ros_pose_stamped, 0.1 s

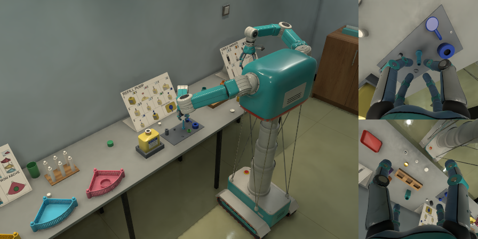R 360 -134 382, 0 1 -100, 0 100 1, 126, tips 0 -73 123, 72 0 123, 0 72 123, -72 0 123. L 429 392 109, 0 1 -100, 19 -98 -1, 34, tips 0 23 123, 23 0 124, 0 -24 123, -23 0 124. Base. Camera -982 1430 1396, 65 -47 -60, -60 -80 -3
right_pose: {position: {x: 0.3603, y: -0.1336, z: 0.3819}, orientation: {x: 0.000, y: -1.000, z: -0.005, w: 0.001}}
right_gripper: {position: 0.1261}
right_thumb: {thumb_x: 0.0000, thumb_y: -0.0726, thumb_z: 0.1232}
right_index: {index_x: 0.0724, index_y: 0.0000, index_z: 0.1233}
right_middle: {middle_x: 0.0000, middle_y: 0.0724, middle_z: 0.1233}
right_ring: {ring_x: -0.0724, ring_y: 0.0000, ring_z: 0.1233}
left_pose: {position: {x: 0.4290, y: 0.3916, z: 0.1089}, orientation: {x: -0.995, y: -0.097, z: -0.001, w: 0.005}}
left_gripper: {position: 0.0335}
left_thumb: {thumb_x: 0.0000, thumb_y: 0.0233, thumb_z: 0.1235}
left_index: {index_x: 0.0234, index_y: 0.0000, index_z: 0.1236}
left_middle: {middle_x: 0.0000, middle_y: -0.0236, middle_z: 0.1233}
left_ring: {ring_x: -0.0230, ring_y: 0.0000, ring_z: 0.1237}
base: {forward: 0.0000, left: 0.0000, turn_left: 0.000}

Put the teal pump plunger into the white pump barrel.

right_pose: {position: {x: 0.3602, y: -0.1334, z: 0.3820}, orientation: {x: 0.000, y: -1.000, z: -0.005, w: 0.001}}
right_thumb: {thumb_x: 0.0000, thumb_y: -0.0725, thumb_z: 0.1232}
right_middle: {middle_x: 0.0000, middle_y: 0.0723, middle_z: 0.1233}
right_ring: {ring_x: -0.0723, ring_y: 0.0000, ring_z: 0.1233}
left_pose: {position: {x: 0.4286, y: 0.3916, z: 0.1059}, orientation: {x: -0.995, y: -0.097, z: -0.002, w: 0.005}}
left_gripper: {position: 0.0339}
left_thumb: {thumb_x: 0.0000, thumb_y: 0.0230, thumb_z: 0.1234}
left_index: {index_x: 0.0237, index_y: 0.0000, index_z: 0.1236}
left_middle: {middle_x: 0.0000, middle_y: -0.0231, middle_z: 0.1233}
left_ring: {ring_x: -0.0222, ring_y: 0.0000, ring_z: 0.1236}
